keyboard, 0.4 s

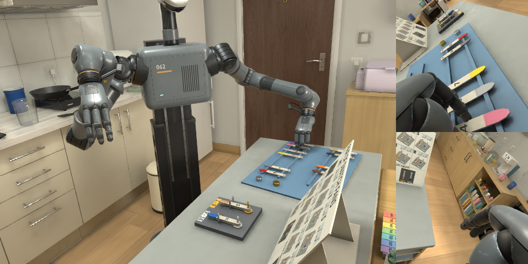R -282 272 807, 0 100 0, 28 0 -96, 96, tips 17 -13 122, 29 106 123, 6 107 125, -18 107 121. L 423 568 1280, 0 100 0, 46 0 89, 4, tips 17 -31 123, 25 -59 125, 6 -44 73, -13 -40 65. Base. Camera 596, -3 34 94, 100 7 0

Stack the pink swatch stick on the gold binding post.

L> a34 r41 s47 q1 x4 thumb 0 -1 0 middle 0 0 -3 ring 0 -1 -2
